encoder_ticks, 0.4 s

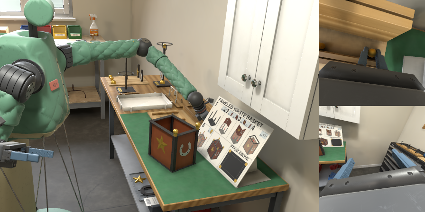R joints -19 19 78 143 86 -68 136, 346 -627 341, 100 3 -7, 6 -90 42, 110. L joints 93 46 -117 92 -125 58 86, 921 349 30, 49 20 -85, 38 -92 0, 22. Torso joints 667. Camera 726 -1423 846, -6 93 -37, 100 8 5
1830,2268,2931,3678,3032,1269,3598,110,3105,2569,720,3099,630,2705,3024,22,667

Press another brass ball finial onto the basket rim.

1830,2268,2931,3678,3033,1269,3598,110,3114,2575,725,3107,638,2716,3017,0,667
